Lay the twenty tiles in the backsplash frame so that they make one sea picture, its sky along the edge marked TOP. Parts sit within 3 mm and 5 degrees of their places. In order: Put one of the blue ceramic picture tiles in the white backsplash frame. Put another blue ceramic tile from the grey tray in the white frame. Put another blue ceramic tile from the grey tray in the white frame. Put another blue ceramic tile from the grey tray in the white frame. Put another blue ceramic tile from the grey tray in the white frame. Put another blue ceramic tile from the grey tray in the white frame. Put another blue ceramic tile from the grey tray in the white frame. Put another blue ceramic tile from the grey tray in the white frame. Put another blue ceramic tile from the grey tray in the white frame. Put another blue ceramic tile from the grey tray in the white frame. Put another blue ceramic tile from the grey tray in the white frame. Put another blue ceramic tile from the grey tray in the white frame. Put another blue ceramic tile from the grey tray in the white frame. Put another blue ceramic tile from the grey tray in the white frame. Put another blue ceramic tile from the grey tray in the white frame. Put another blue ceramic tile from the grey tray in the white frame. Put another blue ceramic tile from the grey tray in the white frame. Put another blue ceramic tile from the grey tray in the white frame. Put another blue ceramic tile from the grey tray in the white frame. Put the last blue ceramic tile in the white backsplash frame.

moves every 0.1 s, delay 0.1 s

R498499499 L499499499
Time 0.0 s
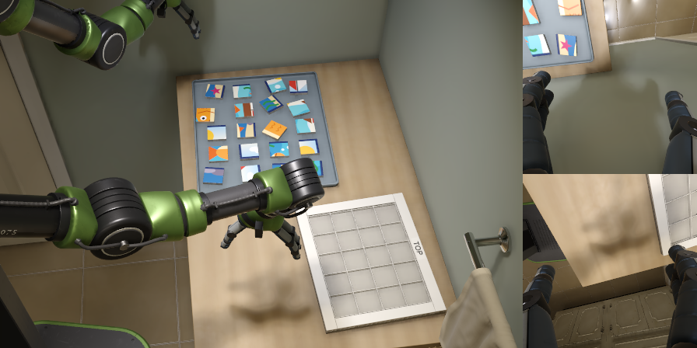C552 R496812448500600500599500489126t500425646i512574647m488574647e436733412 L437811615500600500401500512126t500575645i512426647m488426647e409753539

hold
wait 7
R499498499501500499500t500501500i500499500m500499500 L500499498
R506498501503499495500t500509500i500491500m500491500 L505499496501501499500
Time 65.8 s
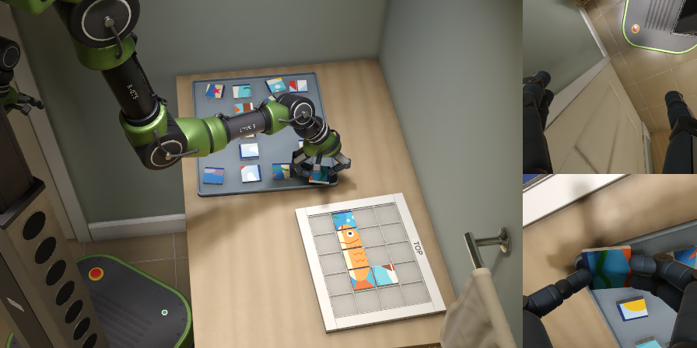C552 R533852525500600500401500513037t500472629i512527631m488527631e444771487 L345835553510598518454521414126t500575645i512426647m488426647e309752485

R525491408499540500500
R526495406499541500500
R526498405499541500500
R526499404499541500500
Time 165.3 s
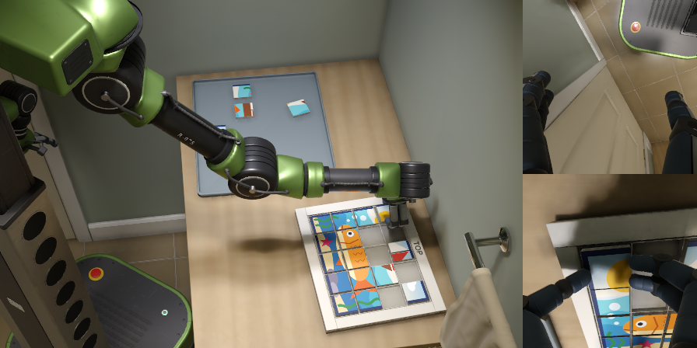C552 R574857499500600500517500402037t500472629i512527631m488527631e491788480 L345873553510598519454521414126t500575645i512426647m488426647e309790485

Rt500499500i500501500m500501500
Rt500498500i500502500m500502500
Rt500497500i500503500m500503500
hold
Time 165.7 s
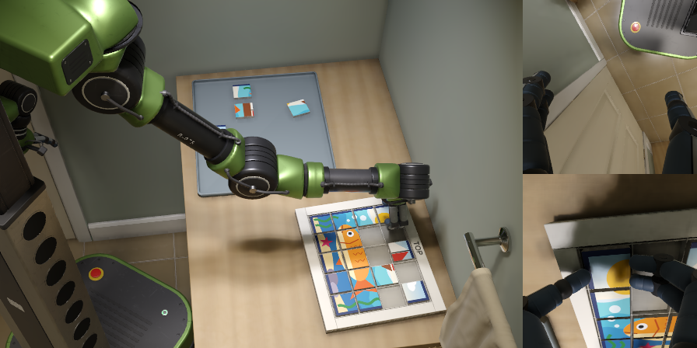C552 R574858499500600500517500402040t500471629i512528631m488528631e491787480 L345873553510598519454521414126t500575645i512426647m488426647e309790485

hold
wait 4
R499494500501500498500
R497489501501499495500t500496503i500504502m500504502
R491483504503492491500
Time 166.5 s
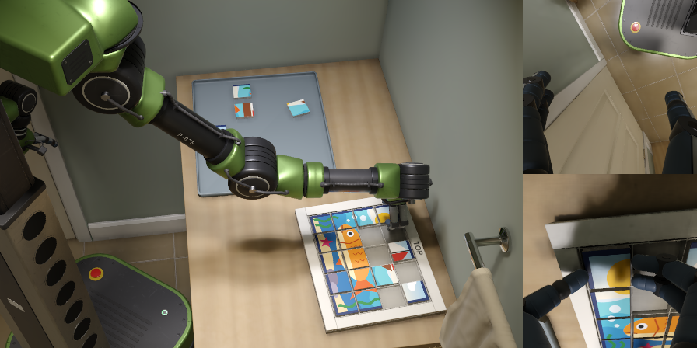C552 R574857499501600501517501402044t500469629i512530631m488530631e491788480 L345873553510598519454521414126t500575645i512426647m488426647e309790485

R482479509503483486500t500497502
R470477517502468480500i500501500m500501500
R458478525499455475500
R447484532495443472500
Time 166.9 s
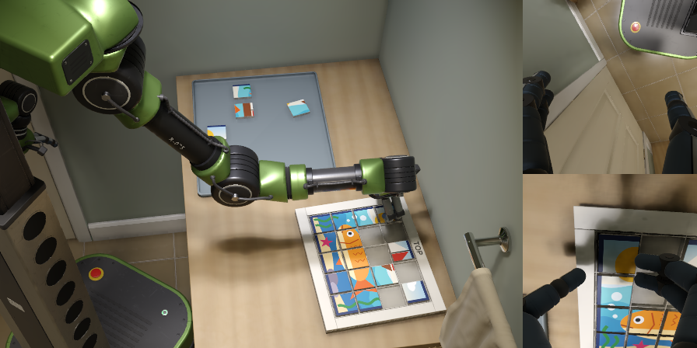C552 R570852501513599504532500405050t500466632i512534633m488533633e482794480 L345873553510598519454521414126t500575645i512426647m488426647e309790485

R441490535490437469500
R438495537485435468500
R437498538480435468500
R437499538476435471500
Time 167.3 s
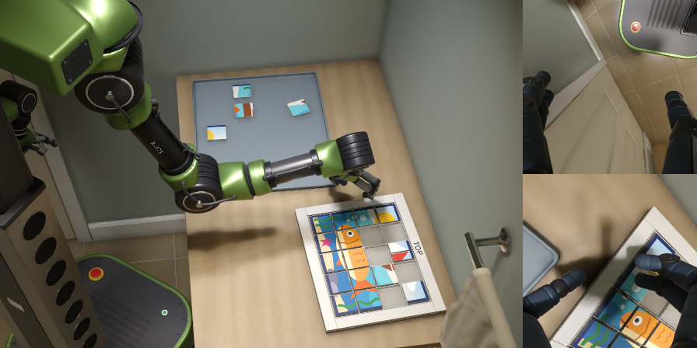C552 R552848513542590514581469450050t500466632i512533632m488533632e462805483 L345873553510598519454521414126t500575645i512426647m488426647e309790485

R437499538472435474500
R438499537468435477500
R439499537466436480500
R440499536464436483500
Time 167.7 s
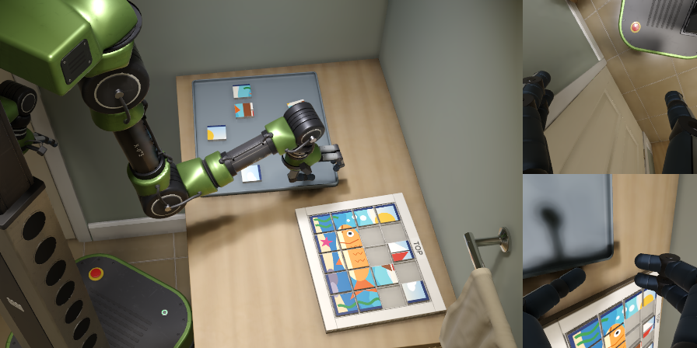C552 R533848525554581523578441523050t500466632i512533632m488533632e441809483 L345873553510598519454521414126t500575645i512426647m488426647e309790485

R440499536462436486500
R440499536461435489500
R441499536461435492500
R441499537462434495500
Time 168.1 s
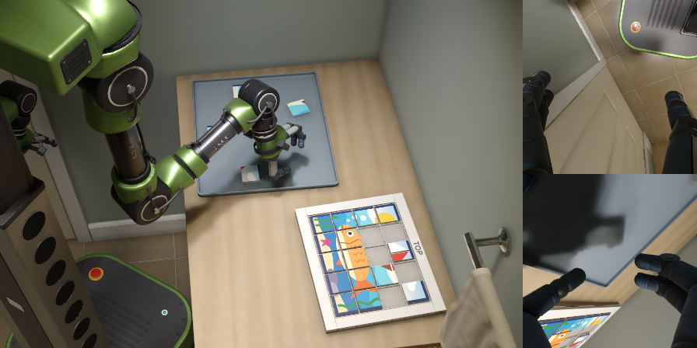C552 R515848537549583526530456584050t500466632i512533632m488533632e431810480 L345873553510598519454521414126t500575645i512426647m488426647e309790485

R441499537463434498500
R441499537464433501500
R441499537466432503500
R440500538469430505500
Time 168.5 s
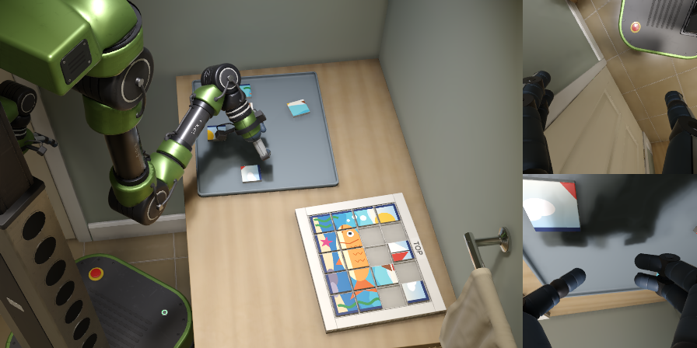C552 R496848549534592521462493592050t500466632i512533632m488533632e430810479 L345873553510598519454521414126t500575645i512426647m488426647e309790485

R441502538472430507500
R442507536476431509500
R447512533480435509500
R456515527485446510500
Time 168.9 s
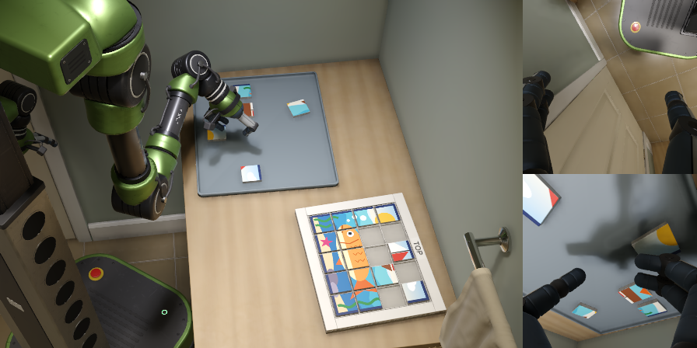C552 R478849561514598510409509541050t500466632i512533632m488533632e431810481 L344873553510598518454521414126t500575645i512426647m488426647e309790485

R467515521489459509500
R480512513493474508500
R490509507496486506500
hold
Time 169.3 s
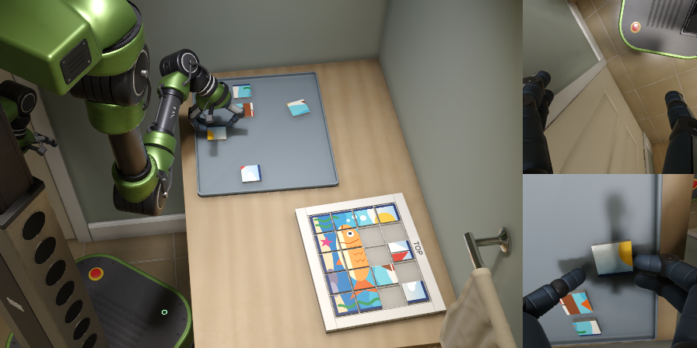C552 R467854567503600501400503498050t500466632i512533632m488533632e431810483 L344873553510598518454521414126t500575645i512426647m488426647e309790485

hold
R499501500500500501500
hold
hold
R500499499
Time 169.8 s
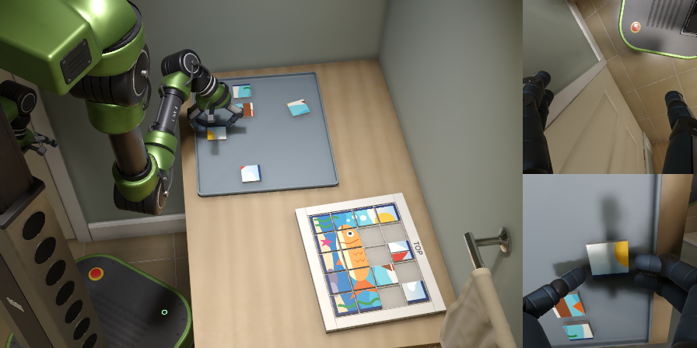C552 R467855568500600500400500495050t500466632i512533632m488533632e431810484 L344873553510598518454521414126t500575645i512426647m488426647e309790485

R500500499
R500506500
R499512500500499500500
R499515500
R499514500
R500511500
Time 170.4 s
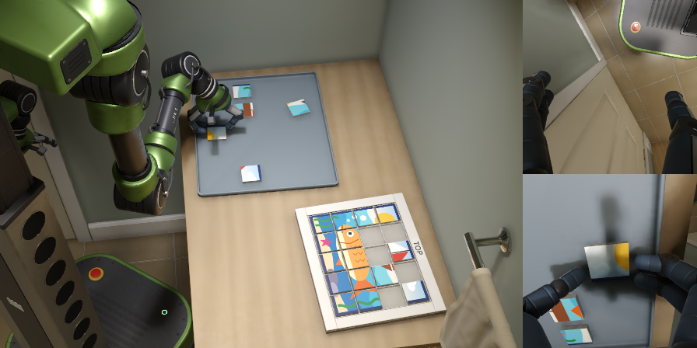C552 R467857568500600500400500495050t500466632i512533632m488533632e431810483 L344873553510598518454521414126t500575645i512426647m488426647e309790485

R500508500
hold
hold
hold
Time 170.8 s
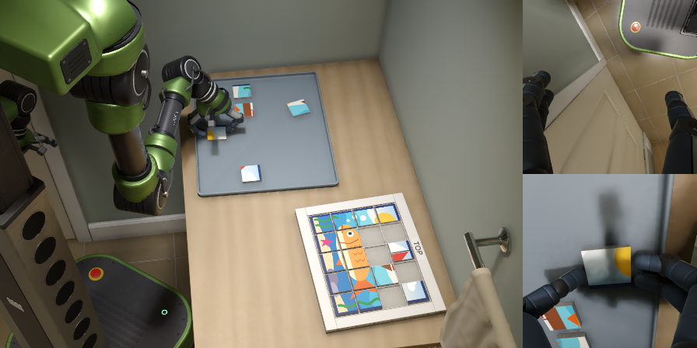C552 R467860568500600500400500495050t500466632i512533632m488533632e431810483 L344873553510598518454521414126t500575645i512426647m488426647e309790485

Rt500504498i500496498m500496498
Rt500512498i500488498m500488498
hold
Rt500499498i500500499m500500499
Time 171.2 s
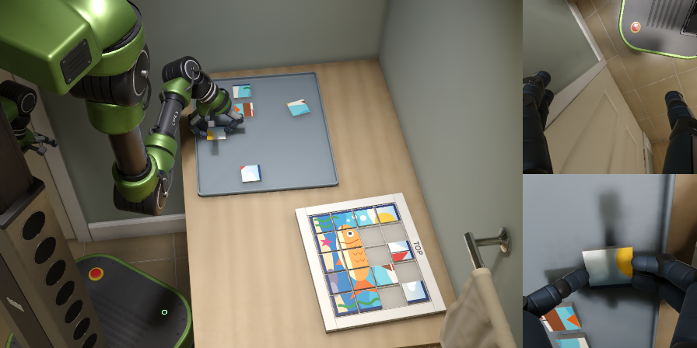C552 R467860568500600500400500495040t500471630i512528631m488528631e431810483 L344873553510598518454521414126t500575645i512426647m488426647e309790485

Rt500498498i500501498m500501498
Rt500500498i500500498m500500498
Rt500506498i500495499m500495499
Rt500507498i500494499m500494499
